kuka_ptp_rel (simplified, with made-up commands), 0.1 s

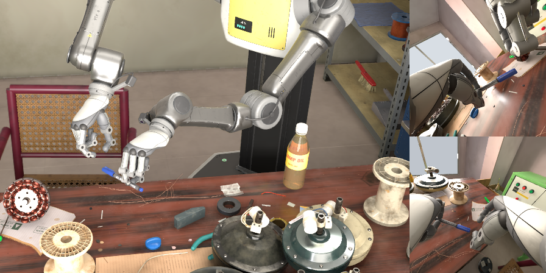R joints 106 30 -136 57 -49 16 -127, 851 -56 128, 11 37 -92, 98 -20 4, 12, tips 16 30 122, 18 71 123, 7 47 80, -11 43 71. L joints 49 -4 -14 63 -30 -52 38, 875 60 96, 52 11 -85, -86 0 -52, 0, tips 18 -40 122, 19 -59 124, 7 -49 67, -11 -47 60. Torso joints 614. Camera 1780 802 1018, -72 -42 -55, -53 85 4

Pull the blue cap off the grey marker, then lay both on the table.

R: PTP_REL {A1 -1.39, A2 -1.01, A3 1.60, A4 -1.61, A5 -3.15, A6 -0.04, A7 2.42}
L: PTP_REL {A1 0.00, A2 0.01, A3 0.02, A4 0.16, A5 0.07, A6 -0.11, A7 -0.10}
